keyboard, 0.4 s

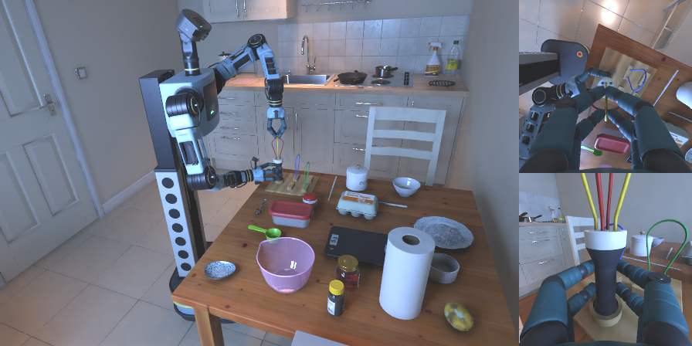R 46 718 1432, 96 0 27, 27 0 -96, 21, tips 19 -18 130, 19 19 130, -19 19 130, -19 -19 130. L 46 537 1452, 0 100 1, 100 0 -1, 0, tips 19 6 132, 19 -7 132, -19 -8 132, -19 10 132. Base. Camera 788, -3 45 89, 100 7 0

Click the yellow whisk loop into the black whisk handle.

R> x15 L> d1 r5 thumb 0 -3 -1 index 0 5 -2 middle 0 2 -2 ring 0 -2 -2
